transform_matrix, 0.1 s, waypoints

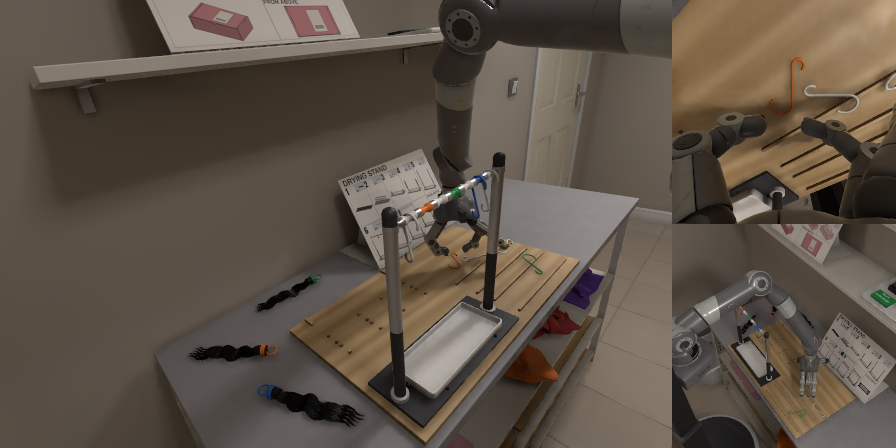R 502 -357 60, -4 -2 -100, -84 -54 5, 38, tips 0 -32 158, 30 124 157, 0 29 161, -30 124 157. Base. Camera 314 541 588, 49 -76 -42, -86 -49 -12
matrix: 0.542 -0.839 -0.043 0.502 -0.840 -0.542 -0.019 -0.357 -0.008 0.047 -0.999 0.060; gripper: 0.038; thumb: 0.000 -0.032 0.158; index: 0.030 0.124 0.157; middle: 0.000 0.029 0.161; ring: -0.030 0.124 0.157
base: 0.000 0.000 0.000

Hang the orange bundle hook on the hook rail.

matrix: 0.533 -0.845 -0.039 0.502 -0.846 -0.533 -0.022 -0.357 -0.002 0.045 -0.999 0.040; middle: 0.000 0.030 0.161; ring: -0.030 0.124 0.158
